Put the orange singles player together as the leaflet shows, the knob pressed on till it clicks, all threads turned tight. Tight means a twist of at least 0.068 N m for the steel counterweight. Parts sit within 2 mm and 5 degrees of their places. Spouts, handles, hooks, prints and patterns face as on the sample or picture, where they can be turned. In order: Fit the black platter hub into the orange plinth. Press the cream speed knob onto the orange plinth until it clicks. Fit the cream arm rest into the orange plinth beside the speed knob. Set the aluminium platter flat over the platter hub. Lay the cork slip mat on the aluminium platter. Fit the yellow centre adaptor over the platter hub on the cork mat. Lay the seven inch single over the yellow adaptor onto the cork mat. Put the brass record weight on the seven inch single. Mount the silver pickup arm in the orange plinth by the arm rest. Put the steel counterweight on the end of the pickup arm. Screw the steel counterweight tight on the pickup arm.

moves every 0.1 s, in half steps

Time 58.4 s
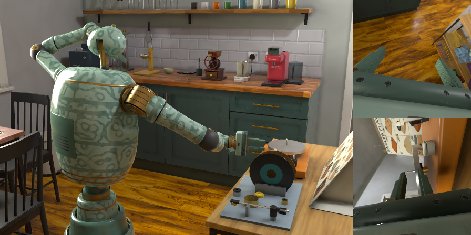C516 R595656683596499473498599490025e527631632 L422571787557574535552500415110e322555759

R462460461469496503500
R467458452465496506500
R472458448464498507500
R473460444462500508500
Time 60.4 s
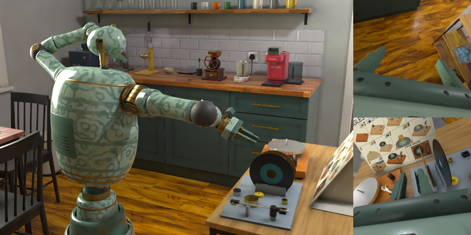C516 R575632625585542468459514410025e520588575 L422571787558574535552500415110e322555759

R499510459485496529500
R503510466488498523500
R502508475491498518500
R500506484493498511500
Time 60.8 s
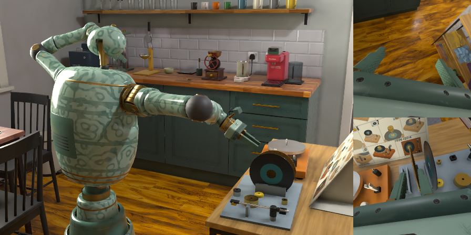C516 R576635619578553466460500408025e515582571 L422571787558574535552500415110e322555759

R499502493
hold
hold
R506504498501500502500
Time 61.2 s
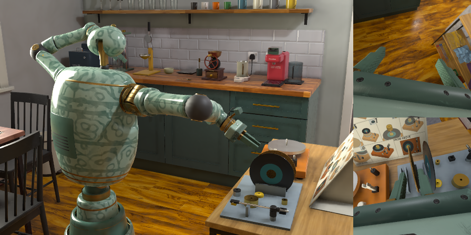C516 R576635618577553466460499408025e515581571 L422571787558574535552500415110e322555759

R512510495501498502500
R516520491500496500500
R519526489
R522528489500498500500
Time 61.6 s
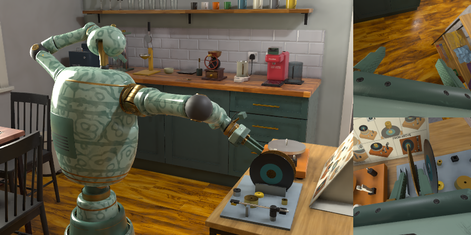C516 R580640616578554467462499408025e515581571 L422571787557574535552500415110e322555759

R522524492
R516518494
R509512495
hold
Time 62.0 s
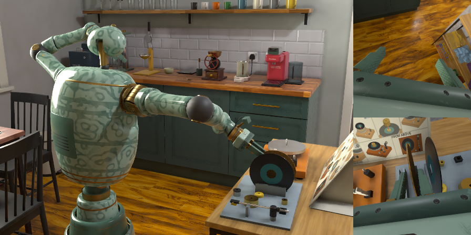C516 R583644615578554467462499407025e516583571 L422571787558574535552500415110e322555759

hold
hold
R500500500500500500475
hold
hold
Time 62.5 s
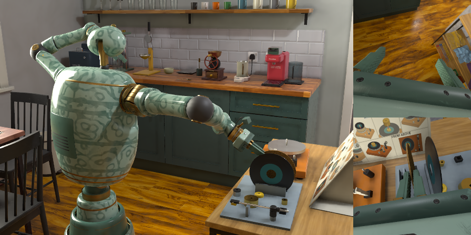C516 R583644615578554468462499407002e516583572 L422571787557574535552500415110e322555759

hold
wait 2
R500492500
R499482498
R499468498
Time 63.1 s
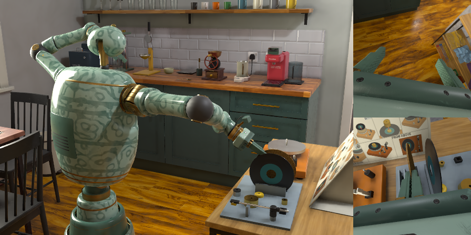C516 R583642615578554468462499407002e516582571 L422571787557574535552500415110e322555759

R500456500
R501448504503500497500e487492488
R502444509507502496500
R507448518513502491500
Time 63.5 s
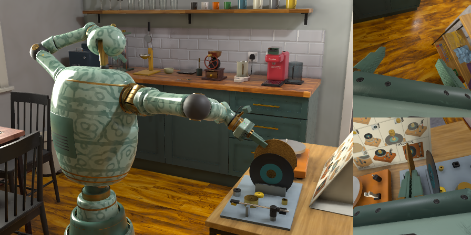C516 R584631616578554468462502408002e513580569 L422571787558574535552500415110e322554759

R511456525521502488500
R516464531525504484500
R517470535530506483500
R518476537533504480500
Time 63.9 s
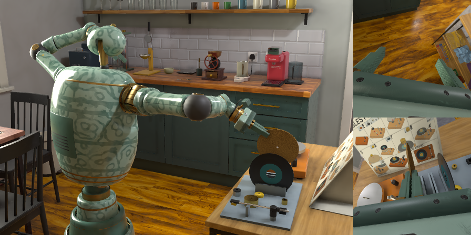C516 R587623623583550476460523411002e514581570 L422571787557574535552500415110e322555759

R521480537533504480500
R521484537533504480500
R520488538532504478500
R519492541530506480500
